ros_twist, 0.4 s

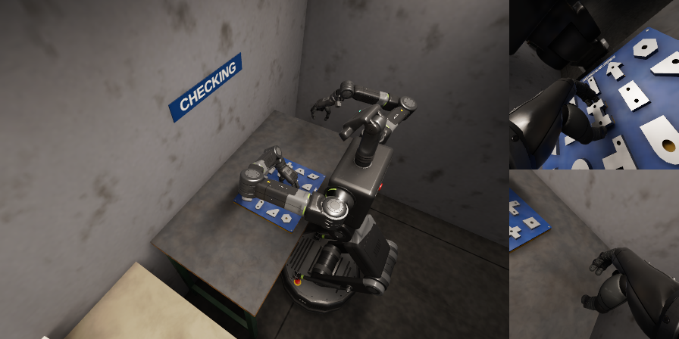R 327 -420 1065, 0 0 -100, 98 17 0, 49, tips 15 15 124, 24 79 125, 6 78 126, -10 41 66, -21 39 60. L 297 0 893, 0 0 -100, 100 0 0, 46, tips 15 -14 124, 24 -75 125, 6 -75 125, -10 -43 56, -22 -42 51. Base. Camera -47 797 2050, 37 -54 -76, -84 -54 -3

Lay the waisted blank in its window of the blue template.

right_twist: {linear: {x: 0.000, y: 0.000, z: 0.000}, angular: {x: 0.00, y: 0.00, z: 0.00}}
right_gripper: {position: 0.049}
right_thumb: {thumb_x: 0.000, thumb_y: 0.000, thumb_z: 0.000}
right_index: {index_x: 0.000, index_y: 0.000, index_z: 0.000}
right_middle: {middle_x: 0.000, middle_y: 0.000, middle_z: 0.000}
right_ring: {ring_x: 0.000, ring_y: 0.000, ring_z: 0.000}
right_little: {little_x: 0.000, little_y: 0.000, little_z: 0.000}
left_twist: {linear: {x: 0.000, y: -0.001, z: -0.001}, angular: {x: 0.01, y: 0.01, z: -0.01}}
left_gripper: {position: 0.031}
left_thumb: {thumb_x: -0.002, thumb_y: 0.003, thumb_z: 0.000}
left_index: {index_x: 0.000, index_y: 0.000, index_z: 0.000}
left_middle: {middle_x: 0.000, middle_y: 0.000, middle_z: 0.000}
left_ring: {ring_x: 0.000, ring_y: 0.000, ring_z: 0.000}
left_little: {little_x: 0.000, little_y: 0.000, little_z: 0.000}
cmd_vel: {linear: {x: 0.000, y: 0.000}, angular: {z: 0.000}}
